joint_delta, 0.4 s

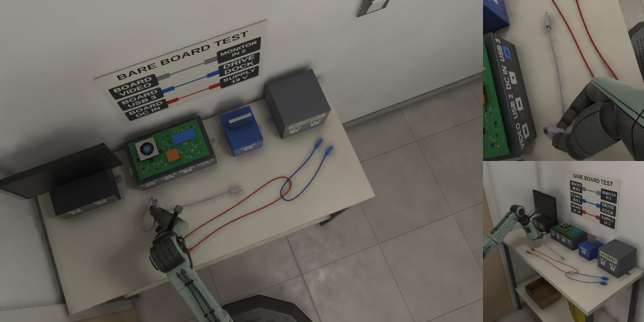R joints -18 7 110 -4 -91 153, 618 158 87, 73 46 -50, -24 -51 -83, 0, tips 20 44 148, 22 68 150, 8 54 75, -14 52 68. Torso joints 684. Camera 354 -27 1418, 25 -7 -97, -28 -96 0

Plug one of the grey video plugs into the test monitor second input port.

R520481432728661407500t503514495i502485495r500500500
